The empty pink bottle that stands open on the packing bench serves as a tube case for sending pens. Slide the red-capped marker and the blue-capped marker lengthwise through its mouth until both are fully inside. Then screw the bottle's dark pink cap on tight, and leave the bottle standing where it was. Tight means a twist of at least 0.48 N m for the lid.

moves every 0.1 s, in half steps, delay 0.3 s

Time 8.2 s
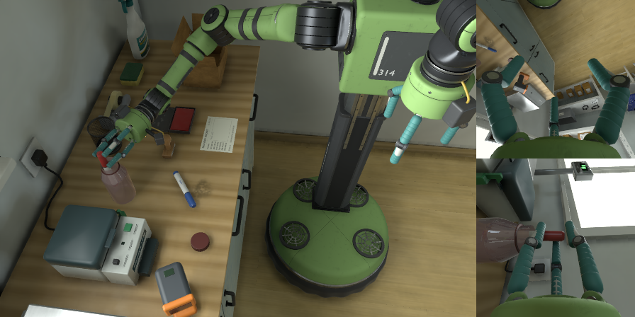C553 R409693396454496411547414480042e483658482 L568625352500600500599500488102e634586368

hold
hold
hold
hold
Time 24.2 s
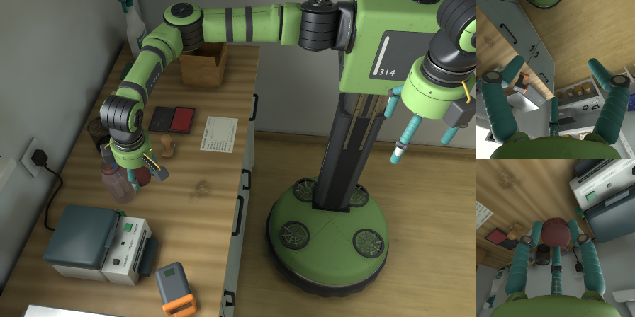C553 R433690380491599505488504401049e465630441 L568625353500600500599500488102e634586368

R429526547508474505500
R463516522
hold
R496502504
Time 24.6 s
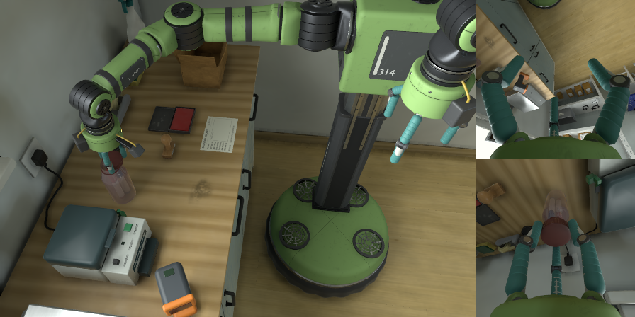C553 R413693394488599508511509401049e465631443 L568625353500600500599500488102e634586368

hold
hold
hold
R498516498
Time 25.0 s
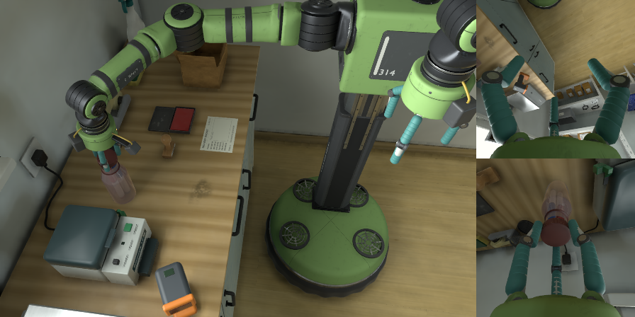C553 R410694395486599509516511402049e465631442 L568625352500600500599500488102e634586368

R498530498
R494532499
R492522503
R489512505496500496500
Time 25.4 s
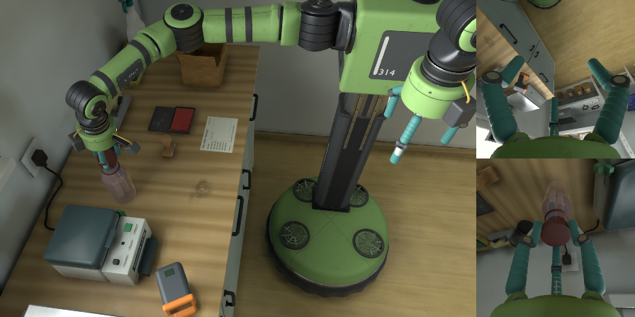C553 R410695396487599509515511402049e465631442 L568625353500600500599500488102e634586368

R489506507495500491500
R493506505490500485500
R496508504486500478500
R500514500486500480500
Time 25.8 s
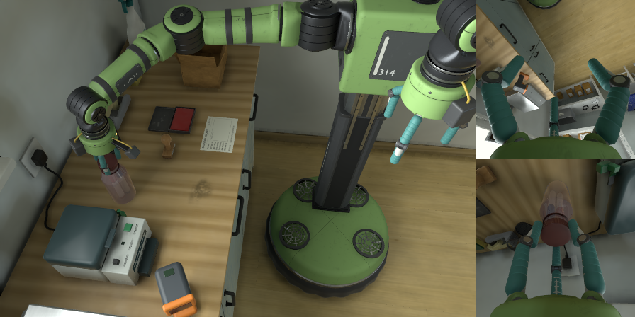C553 R409699396488599508516510402049e465632440 L568625352500600500599500488102e634586368

R500516498
R502514498
R500508500498500498500
hold
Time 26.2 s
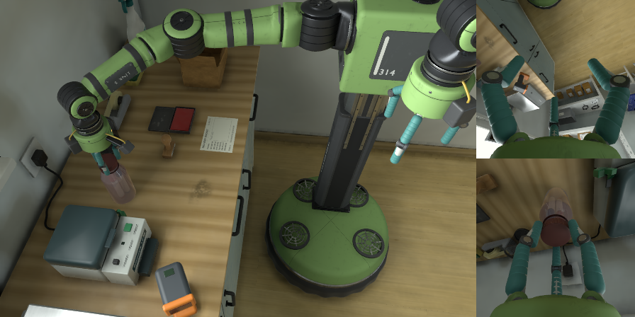C553 R408701396498600501516501401049e465632437 L568625353500600500599500488102e634586368

hold
hold
hold
R502510498500544498500
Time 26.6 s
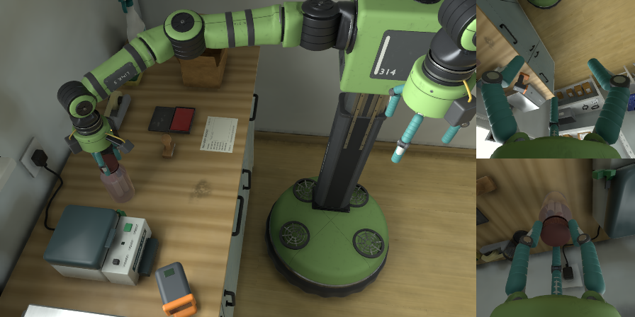C553 R408701397499600500516500401049e465632436 L568625353500600500599500488102e634586368

R502510498500590498500
R502510498500626498500
R498510500500640498500
R498510500500646498500
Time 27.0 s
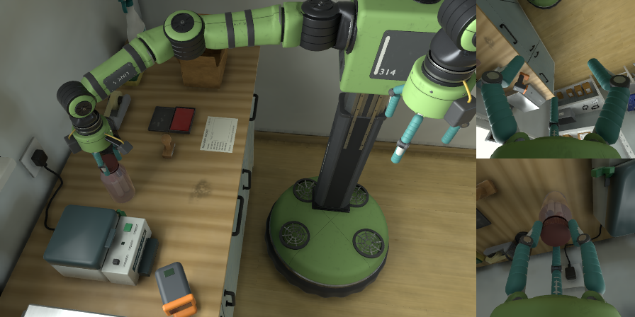C553 R408701397500600500506500400049e465632435 L568625353500600500599500488102e634586368

R498510500500646498500
R500510500500642498500
R500510500500634498500
R498510500500622500500
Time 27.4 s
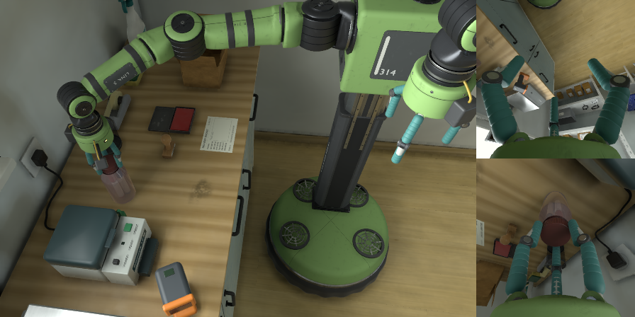C553 R408701396500600499435499424049e465632435 L568625353500600500599500488102e634586368

R498508500500608500500 L492504501502500502500
R498488502500576500500 L471524509504496515500
R504468500500540498500 L446550518511492529500
R529450493500500498500 L419576528515486544500
